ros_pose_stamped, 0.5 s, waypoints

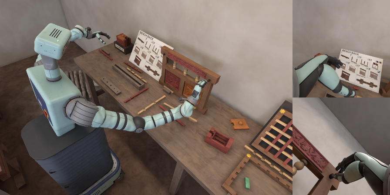R 731 -438 304, 100 1 2, -2 -1 100, 5, tips 13 30 104, 20 48 106, 6 48 106. L 540 328 340, 47 -67 -57, -82 -57 0, 69, tips 12 2 105, 20 -80 106, 5 -81 105. Base. Camera -43 -806 1001, 45 53 -72, 76 -66 0
right_pose: {position: {x: 0.7308, y: -0.4382, z: 0.3040}, orientation: {x: 0.494, y: 0.497, z: 0.509, w: 0.500}}
right_gripper: {position: 0.0049}
right_thumb: {thumb_x: 0.0132, thumb_y: 0.0301, thumb_z: 0.1044}
right_index: {index_x: 0.0201, index_y: 0.0477, index_z: 0.1055}
right_middle: {middle_x: 0.0056, middle_y: 0.0475, middle_z: 0.1055}
left_pose: {position: {x: 0.5395, y: 0.3278, z: 0.3400}, orientation: {x: 0.786, y: -0.411, z: 0.409, w: 0.215}}
left_gripper: {position: 0.0695}
left_thumb: {thumb_x: 0.0125, thumb_y: 0.0017, thumb_z: 0.1045}
left_index: {index_x: 0.0202, index_y: -0.0802, index_z: 0.1056}
left_middle: {middle_x: 0.0052, middle_y: -0.0806, middle_z: 0.1051}
base: {forward: 0.0000, left: 0.0000, turn_left: 0.000}

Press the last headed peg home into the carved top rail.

right_pose: {position: {x: 0.7425, y: -0.4381, z: 0.3028}, orientation: {x: 0.499, y: 0.499, z: 0.503, w: 0.499}}
right_gripper: {position: 0.0000}
right_thumb: {thumb_x: 0.0131, thumb_y: 0.0365, thumb_z: 0.1035}
right_index: {index_x: 0.0194, index_y: 0.0404, index_z: 0.1050}
right_middle: {middle_x: 0.0056, middle_y: 0.0406, middle_z: 0.1047}
left_pose: {position: {x: 0.5396, y: 0.3278, z: 0.3399}, orientation: {x: 0.786, y: -0.411, z: 0.408, w: 0.215}}
left_gripper: {position: 0.0696}
left_thumb: {thumb_x: 0.0126, thumb_y: 0.0017, thumb_z: 0.1045}
left_index: {index_x: 0.0202, index_y: -0.0803, index_z: 0.1055}
left_middle: {middle_x: 0.0052, middle_y: -0.0807, middle_z: 0.1051}
base: {forward: 0.0000, left: 0.0001, turn_left: 0.000}
